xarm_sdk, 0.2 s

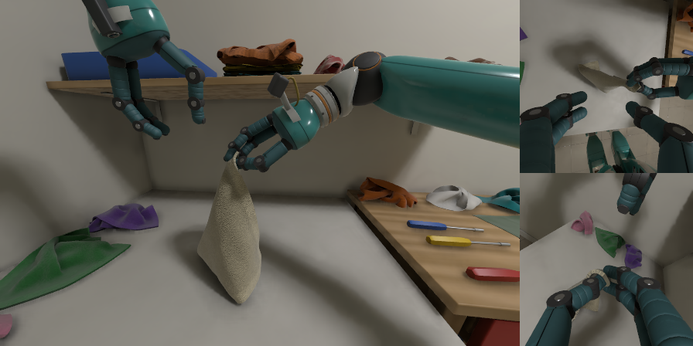R 496 60 1016, -3 84 -54, 82 33 47, 0, tips 0 -6 145, 12 4 147, -12 2 146. L 467 144 1083, 19 -29 -94, -7 -96 28, 51, tips 0 35 145, 12 -33 147, -12 -33 146. Base. Head 3 17. Camera 201 5 1085, 95 5 -30, 5 -100 0
right.set_servo_cartesian([496.2, 60.2, 1016.2, 138.5, -44.3, 143.5])
right.set_gripper_position(0)
right.move_thumb(0.0, -6.1, 145.1)
right.move_index(11.5, 4.0, 147.0)
right.move_middle(-11.5, 1.7, 146.4)
left.set_servo_cartesian([467.1, 144.2, 1083.3, 163.5, -11.4, -0.7])
left.set_gripper_position(343)
left.move_thumb(0.0, 34.6, 145.2)
left.move_index(11.5, -33.4, 146.6)
left.move_middle(-11.5, -33.5, 146.2)
base.move(0.0, 0.0, 0.0)
head.move(3.0, 17.2)

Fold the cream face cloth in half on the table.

right.set_servo_cartesian([496.9, 55.7, 1019.2, 138.8, -44.5, 142.9])
right.move_thumb(0.0, 26.0, 122.6)
right.move_index(11.5, -23.5, 130.1)
right.move_middle(-11.5, -24.3, 129.9)
left.set_servo_cartesian([465.0, 159.1, 1097.1, 162.7, -9.7, 1.4])
left.set_gripper_position(341)
left.move_index(11.5, -34.1, 146.3)
left.move_middle(-11.5, -33.2, 146.1)
head.move(3.1, 17.3)
